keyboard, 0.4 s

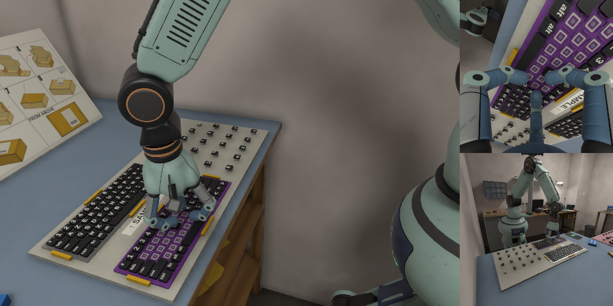R -94 412 454, 10 99 9, -95 7 29, 26, tips 0 -21 133, 18 11 133, -19 10 132. Base. Camera 435, -1 52 85, 100 2 0

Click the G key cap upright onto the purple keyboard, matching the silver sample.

> d1 f16 w1 index 1 0 1
